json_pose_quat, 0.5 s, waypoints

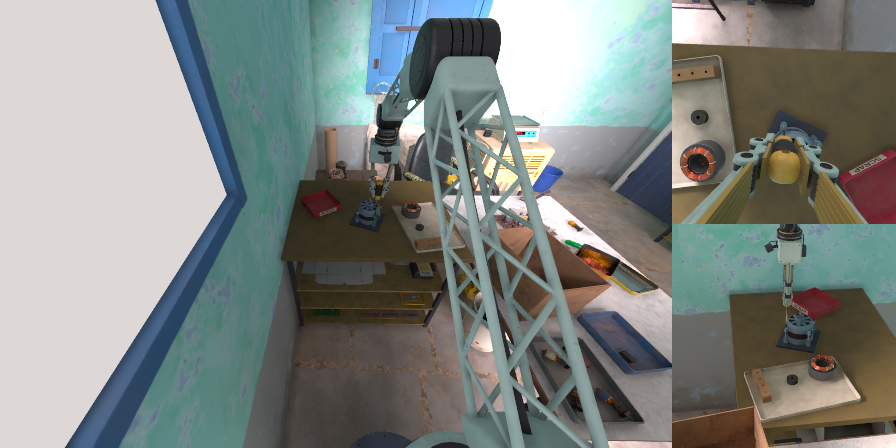R 999 24 225, 0 0 -100, 10 100 0, 29. Base. Camera 64 211 837, 75 1 -66, 1 -100 0
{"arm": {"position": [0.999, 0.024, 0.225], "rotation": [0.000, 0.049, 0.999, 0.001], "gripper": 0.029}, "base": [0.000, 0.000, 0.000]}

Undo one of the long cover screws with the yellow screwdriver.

{"arm": {"position": [0.999, 0.024, 0.220], "rotation": [0.000, 0.065, 0.998, 0.001], "gripper": 0.000}}
